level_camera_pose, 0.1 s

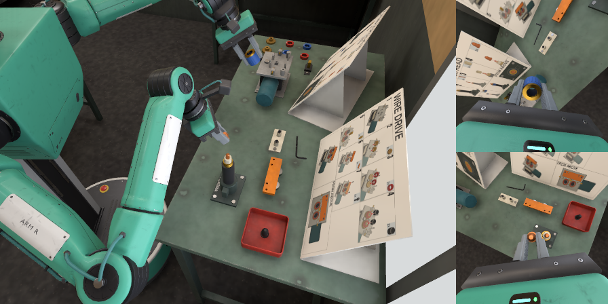R -25 558 493, 47 87 12, 24 0 -97, 17. L 64 512 768, 52 85 -8, -86 51 -7, 35. Camera 762, -2 78 62, 100 2 0
R494639373547587512524500403017 L516628442552585492414551493035

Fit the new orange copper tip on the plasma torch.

R496639367548587510521500402000 L516628442552585492414551493025
